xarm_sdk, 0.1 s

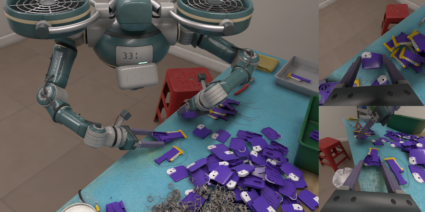R 287 59 19, -31 86 -40, 94 34 0, 54. L 174 199 42, -64 -14 -76, -18 98 -3, 64. Camera 1113 -92 779, -79 15 -59, 15 99 5
right.set_servo_cartesian([287.2, 59.0, 19.2, 179.7, -66.4, 110.1])
right.set_gripper_position(573)
left.set_servo_cartesian([174.3, 198.7, 42.0, -178.0, -40.8, -170.8])
left.set_gripper_position(679)

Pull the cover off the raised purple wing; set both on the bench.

right.set_servo_cartesian([287.3, 58.9, 15.0, 180.4, -67.4, 109.5])
right.set_gripper_position(470)
left.set_servo_cartesian([171.0, 200.3, 23.0, -179.8, -41.0, -170.1])
left.set_gripper_position(579)
